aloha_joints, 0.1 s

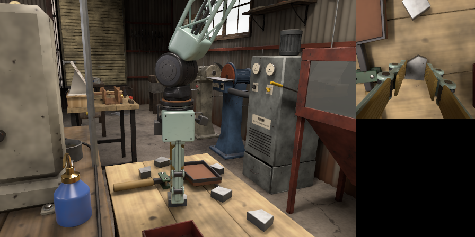R joints -38 53 96 0 31 143, 682 507 41, 0 0 -100, -97 26 0, 43. Torso joints 151. Base. Camera 52 735 413, 91 -34 -23, -34 -94 1
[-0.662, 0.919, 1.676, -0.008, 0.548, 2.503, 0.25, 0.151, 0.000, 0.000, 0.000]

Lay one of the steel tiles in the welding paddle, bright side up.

[-0.651, 0.890, 1.665, -0.008, 0.587, 2.389, 0.18, 0.152, 0.000, 0.000, 0.000]
